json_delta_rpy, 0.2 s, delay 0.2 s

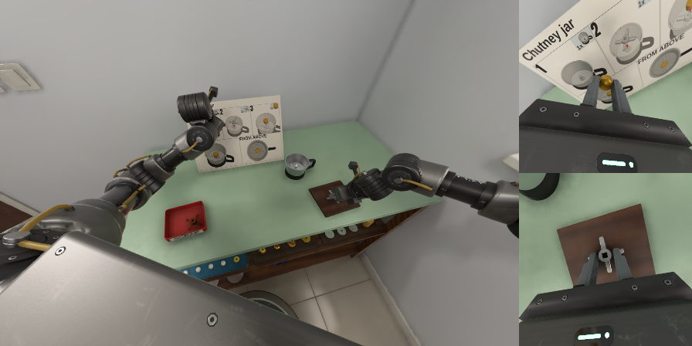R 596 -151 29, 36 24 -90, 55 -84 0, 29. L 629 375 226, 64 21 -74, -14 -91 -39, 22. Base. Head 18 49. Camera 125 24 621, 62 20 -75, 31 -95 0

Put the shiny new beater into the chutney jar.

{"right": {"position": {"x": 0.0, "y": 0.0, "z": 17.0}, "grip": 0.00}, "left": {"grip": 0.00}}
